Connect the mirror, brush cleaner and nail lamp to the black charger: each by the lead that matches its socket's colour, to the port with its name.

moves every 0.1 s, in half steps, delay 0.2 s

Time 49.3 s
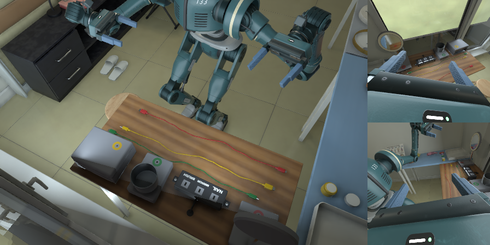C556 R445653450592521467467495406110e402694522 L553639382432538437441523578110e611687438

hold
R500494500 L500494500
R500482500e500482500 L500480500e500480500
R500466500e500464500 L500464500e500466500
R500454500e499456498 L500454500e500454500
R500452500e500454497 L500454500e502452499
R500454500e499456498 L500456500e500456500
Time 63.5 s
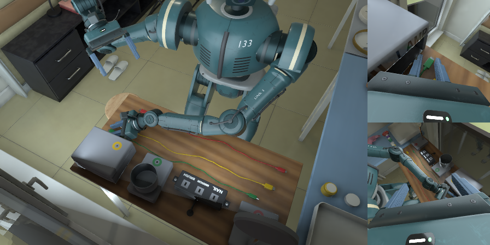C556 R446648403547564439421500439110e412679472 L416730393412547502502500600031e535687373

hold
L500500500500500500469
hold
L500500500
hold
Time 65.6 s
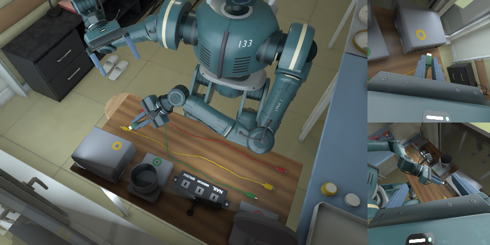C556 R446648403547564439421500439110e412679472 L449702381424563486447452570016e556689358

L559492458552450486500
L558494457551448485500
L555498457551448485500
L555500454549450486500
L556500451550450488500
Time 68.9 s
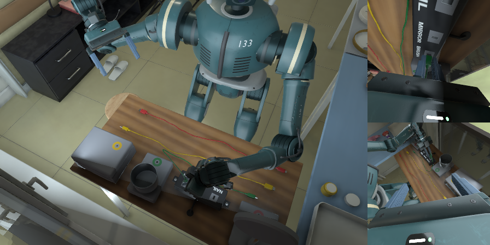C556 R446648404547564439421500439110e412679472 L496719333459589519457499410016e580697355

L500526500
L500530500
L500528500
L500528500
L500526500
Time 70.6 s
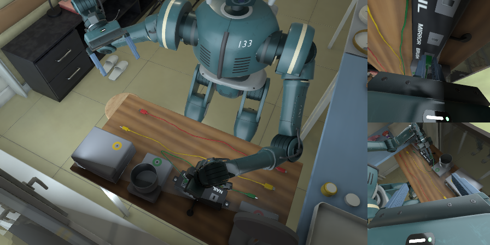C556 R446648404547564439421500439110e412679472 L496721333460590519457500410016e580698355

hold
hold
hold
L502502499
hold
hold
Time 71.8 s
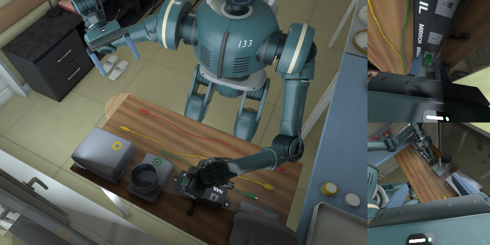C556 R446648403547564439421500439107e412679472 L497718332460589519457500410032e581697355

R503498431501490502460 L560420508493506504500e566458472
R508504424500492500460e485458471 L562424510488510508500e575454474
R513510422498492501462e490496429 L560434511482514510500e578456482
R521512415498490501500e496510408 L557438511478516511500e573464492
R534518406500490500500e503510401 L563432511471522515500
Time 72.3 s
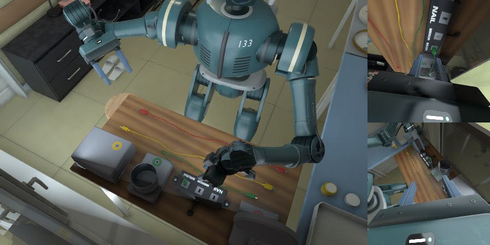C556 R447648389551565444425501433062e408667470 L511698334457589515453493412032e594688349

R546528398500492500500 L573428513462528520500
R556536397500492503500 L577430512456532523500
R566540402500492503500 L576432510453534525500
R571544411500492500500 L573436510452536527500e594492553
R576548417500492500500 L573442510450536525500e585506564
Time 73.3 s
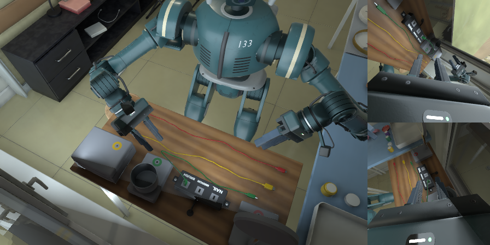C556 R477668340558567453437500422033e420676421 L550664340423562486439422485032e641682369

R599560458500492500500 L544482499469522516500
R601562467500494500500 L533490498480514510500
R604562473500494500500 L521494497491506505500
R605564480500492500500 L511498498497502503500
R604564485500492500500
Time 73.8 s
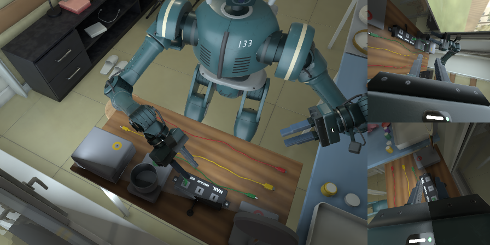C556 R503684327561567458443500418033e435683407 L563657341411543487455415526032e639696380

R607564491500492500500e570530476 L500500500
R604562497500492500500e571530480
R598562502500492500500
R586558504498492501500
R572550506500492500500 L500500500
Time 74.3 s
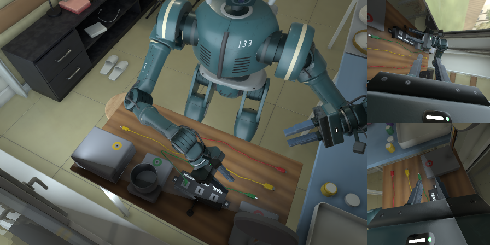C556 R532702323564568463450501414033e453690400 L565656341410542488456415528032e639697380

R556542506500494500500
R534532505
R518522503
R508510501
hold
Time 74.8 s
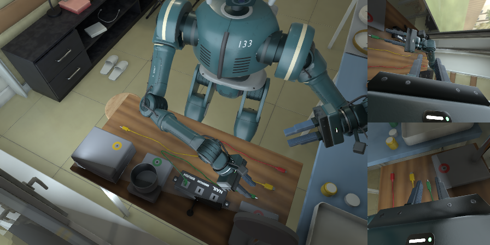C556 R550715325565568467455500411033e465694398 L565656340410542488456415528032e639697380

hold
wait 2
R501508502500500500488
R505518503
R508528503
R508536503
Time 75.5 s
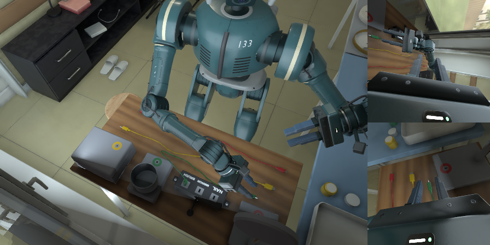C556 R551717325565568467455500411028e466695398 L565656340410542488456415528032e639697380

R506536500
R503534500
R501528502
R501522502
R501514502
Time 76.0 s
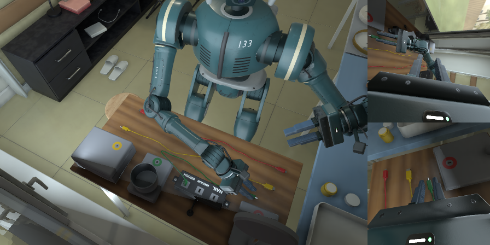C556 R553726325565568467455500411021e468698400 L565656340410542488456415528032e639697380

R501508502
R500504500
hold
hold
R500500500500500500479
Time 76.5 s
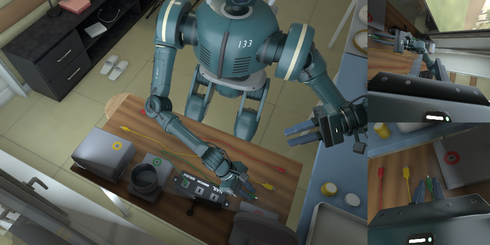C556 R553730325565568467455500411021e469699401 L565656340410542488456415528032e639697380

hold
hold
hold
hold
hold
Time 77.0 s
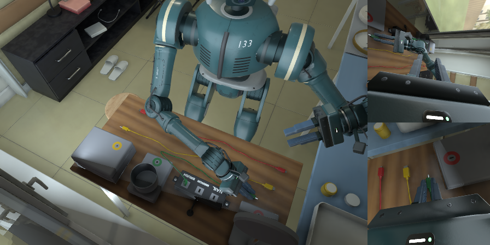C556 R553730325565568467455500411012e469699401 L565656340410542488456415528032e639697380

R497488503
R492472507
R479454521500498503500
R465444539501496507500
R447444555503492521500
R431452566506488537500e445462492
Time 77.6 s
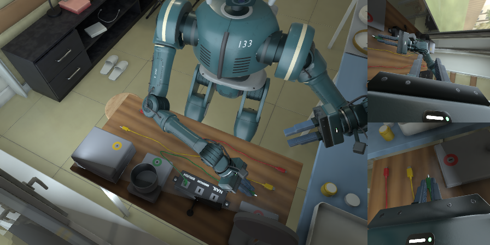C556 R551724328565569467455499411012e465698401 L565656340410542488456415528032e639697380

R419464569508482549500
R414474563509480556500
R409480557509480561500
R408484549507478563500
R405488541507478563500
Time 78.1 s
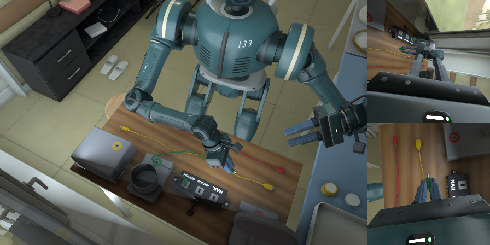C556 R532712345540589477469490406012e451686398 L565656340410542488456415528032e639697380

R404488536510478563500e481418479
R400488529509478564500e481394479
R397490522509478564500e484386485
R393492514510478563500e494390490
R393494506508480560500e503396495
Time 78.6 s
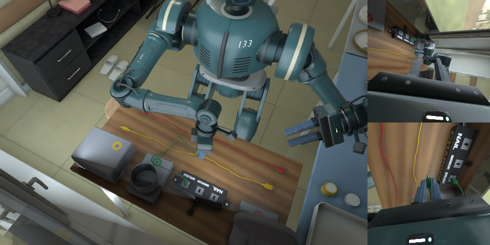C556 R506709356486598486497486401012e445664393 L565656340410542488456415528032e639696380

R400498498505482554500e511406498
R408502493506484546500e518420500
R423510488504490531500e510458502
R443518486502496517500e495492504
R467520489501498507500
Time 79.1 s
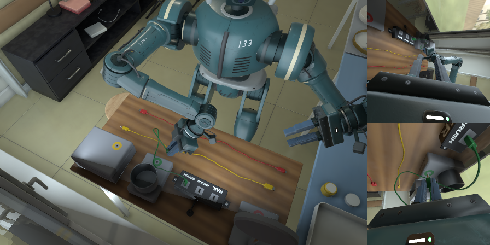C556 R478708358439578486520497402012e446638391 L565657341410542488456415528032e639697380

R485516492
hold
R500504500
hold
R500500500
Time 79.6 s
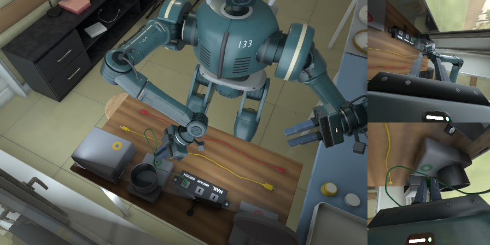C556 R469712355433573485522500402012e445637392 L565656340410542488456415528032e639697380

hold
hold
R500508500501500502500
R498514501
R500518503500500503500
R500518500
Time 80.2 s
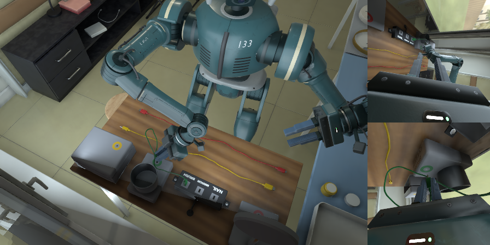C556 R469714355433573486522501402012e446638392 L565656341410542488456415528032e639697380

R500516500
R500512500
R500512500
R500512500
R500514500
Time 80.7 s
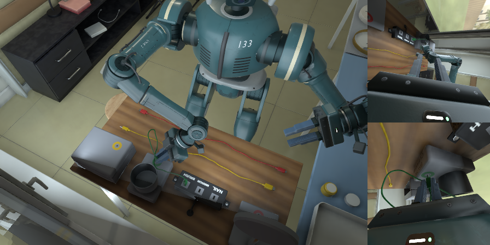C556 R469717355432572485522501402012e447641391 L565656341410542488456415528032e639697380

R500518500
R498522501
R498524501
R498522501
R498526501
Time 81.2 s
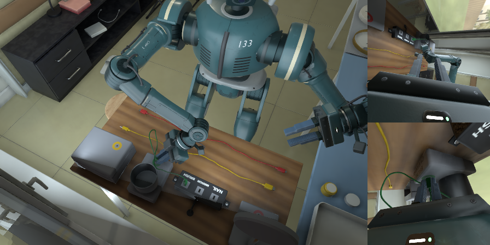C556 R469719355431571485522500402012e448642390 L565656341410542488456415528032e639697380

R498528501
R498526501
R498518501
R498508501
R498502501
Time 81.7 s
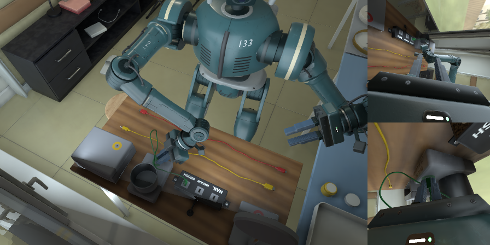C556 R469719355430570485522500402012e448643390 L565656341410542488456415528032e639697380

R498496501
hold
R500496500
hold
hold
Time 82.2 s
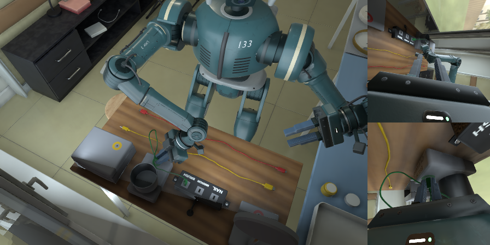C556 R469719355433572485522501402012e447642391 L565656340410542488456415528032e639697380

hold
R500500500500500500516
R500502500
hold
hold
hold
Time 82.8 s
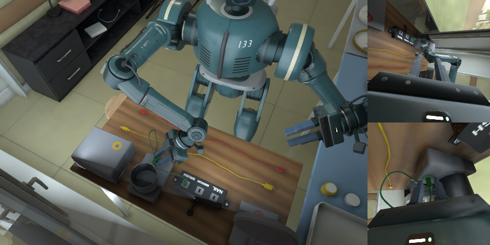C556 R469719355433572485522501402028e447642391 L565656341410542488456415528032e639697380

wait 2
R501498502 L507492505500500494500
R503496500500500500507 L514480509501500489500
R507490502 L527464522503502482500
R515482502 L538454534504502475500
R532468503 L537462536503500473500
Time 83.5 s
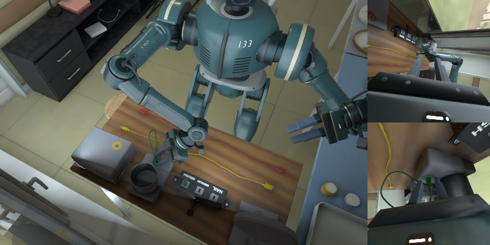C556 R469719355433572485522501402034e447642391 L567653342413547488451417527032e641693379

R548456503 L530478535503500476500
R569442503500502494500e546450489 L520496523502500485500
R586432501501504489500e561430491 L509510511
R599434498497506479500e553440496 L504512505
R602444495497510466500e530466500
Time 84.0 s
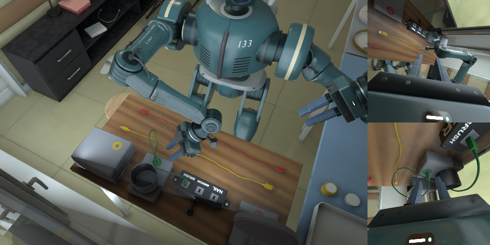C556 R482707356435574486521500402035e454635389 L575647350424564489435428525032e650676376

R604452491494514454500
R603460487495516449500
R605466483495518443500
R605474480494518439500
R602482477494518439500e483544493
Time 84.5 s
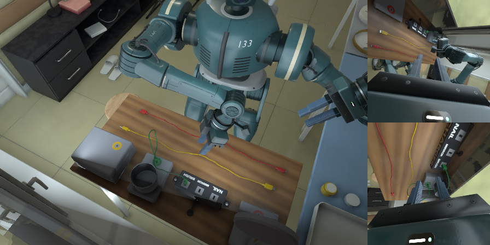C556 R511692354466593488507490401035e461626388 L575648350424564489436428525032e649678377

R599490474493518437500
R595498469493518437500
R597504468493520434500
R593516466493520434500
R589526465493518437500
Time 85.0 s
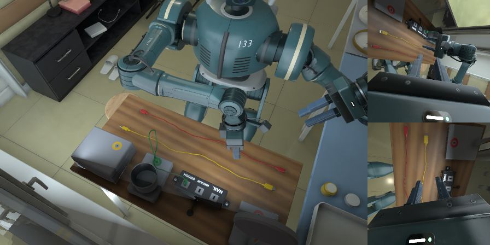C556 R539689347522596483483487402035e459637386 L575648350424564489436428525032e649678377

R585542463492518440500
R577558464492516443500
R561574470494512454500
R544580477496508471500
R528576486498504486500
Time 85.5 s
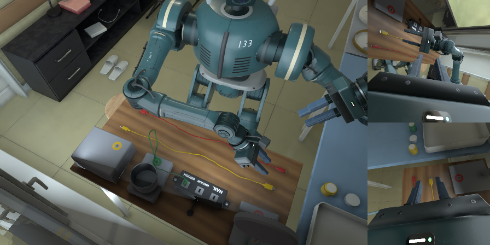C556 R562699337566569471462497408035e458661386 L575648350424564489436428525032e649678377

R513564494498502494500
R506546498
R500528500
R498514501
hold
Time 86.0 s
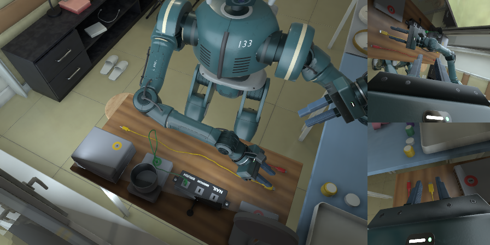C556 R568715334572561468459500409035e463676389 L575648350424564489436428525032e649678377

R500502500
hold
hold
R504512499500500500492
R508528501
R510542502
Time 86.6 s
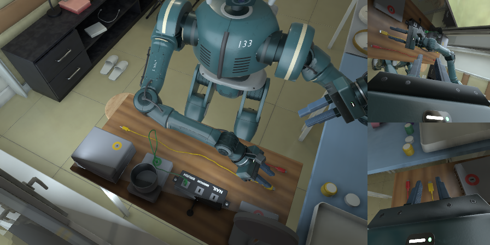C556 R568716334572561467459500409035e463677389 L575648350424564489436428525032e649678377

R508548501
R504542499
R500534500
R501524502
R501514502
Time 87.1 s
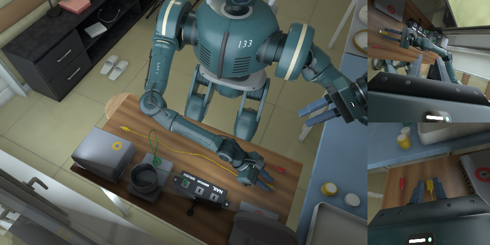C556 R570727334572561467459500409027e467682391 L575648350424564489436428525032e649678377

R500506500
hold
hold
R500498500500502500473
hold
R500500500
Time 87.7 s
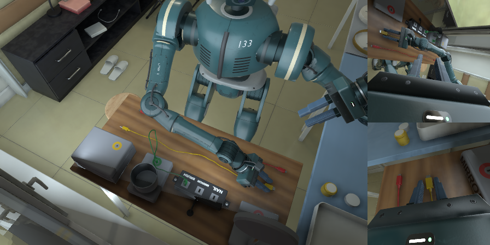C556 R570730334572561467459500409027e468684391 L575648350424564489436428525032e649678377

hold
hold
hold
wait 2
R498488501
R493470504e483478493
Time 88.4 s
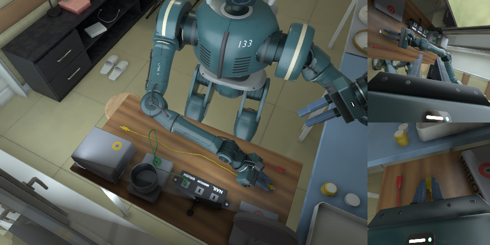C556 R570730334572561467458500409016e468684391 L575648350424564489436428525032e649678377

R478448506506506498500
R467434508516516494500
R461438507531532486500
R459452504544546480500
R460468500548554476500
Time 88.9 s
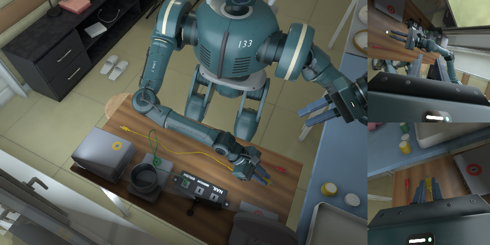C556 R565718335571562466450509414016e461679391 L575648350424564489436428525032e649678377

R463478498548556476500
R465484496550556478500
R465486496551554476500
R465488496550554475500
R465492494550556478500e494514511
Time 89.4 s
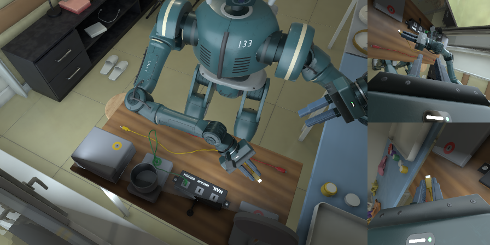C556 R554710335565564459424554463016e454683395 L575648350424564489436428525032e649678377

R466494492550556478500e497510508
R465494491551556476500
R464496492551556476500
R465496491550556478500
R464498489550556478500
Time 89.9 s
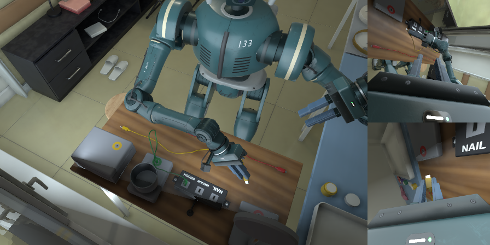C556 R544708334559570459439571534016e452688399 L575648350424564489436428525032e649678377

R464500489550554475500
R463500488550554475500
R461500486550556478500
R461502483550556478500
R460504482550554478500
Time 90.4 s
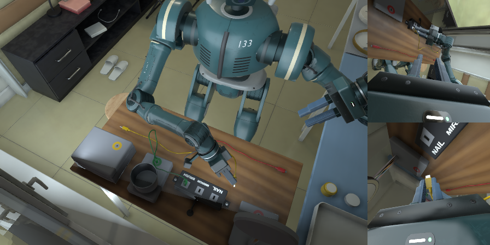C556 R533708330555575464487551585016e453691401 L575648350424564489436428525032e649678377

R460508482545550479500
R460512479539546481500
R463516479531536486500
R466522479522524491500
R477522483512512495500
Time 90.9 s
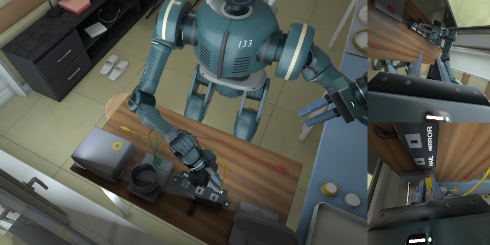C556 R522710325555578471537509592016e454692401 L575648350424564489436428525032e649678377

R489518491
R496510495
hold
hold
hold
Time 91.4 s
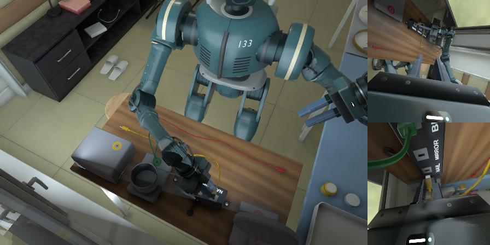C556 R518714322555579472545500589016e454693401 L575648350424564489436428525032e649678377

hold
R500506500
R500512500502502499500
R500514500503502500500
R500514500
R500512500
R500512500
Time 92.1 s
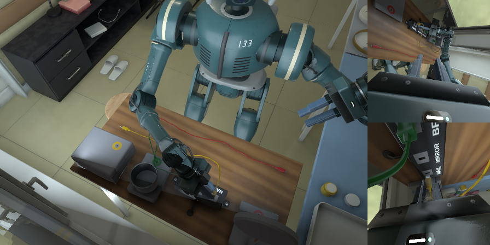C556 R518716322555579473545499589016e455694402 L575648350424564489436428525032e649678377

R500512500
R501514502
R500516503
R498518501
R500524500
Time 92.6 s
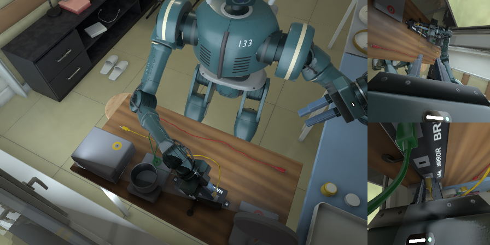C556 R518719322555579472545500589016e455695402 L575648351424564489436428525032e649678377

R500526500
R500530500
R500534500
R500532500
R498526501
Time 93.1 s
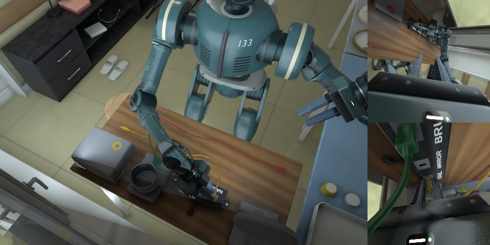C556 R518720322556578472545500589016e455695403 L575648351424564489436428526032e649678377

R500516500
R500506500
R500500500
R500494500
hold
hold
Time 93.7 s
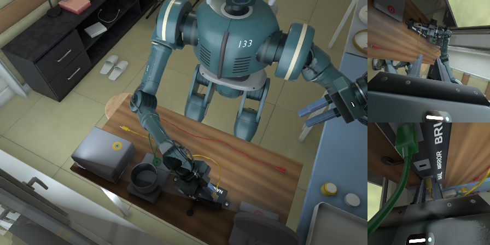C556 R518720322555579473545499589016e455695403 L575648350424564489436428525032e649678377

hold
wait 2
R498496501499500498516
R498498501
R498500501
hold
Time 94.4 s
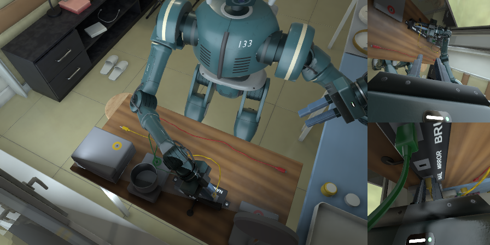C556 R518720322555579473545499589020e455695403 L575648350424564489436428525032e649678377

hold
hold
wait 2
R495490504
R487476509 L499498498500502500500
R476460518 L492494494497506500500
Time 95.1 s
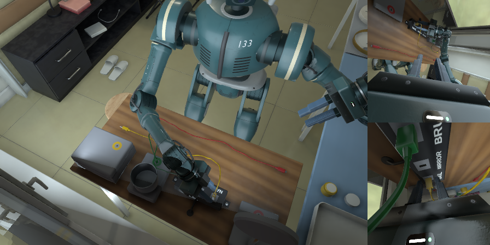C556 R518720322555579473545499589032e455695403 L575648350424564489436428525032e649678377

R468448531 L481490485490510501500
R457432548498498501500 L461486471484520503500
R449424561495496504500 L443484460480528504500e508444479
R449430561491494505500 L435488459477526504500e487460461
R458442553488490505500 L431492464480524504500e460490442
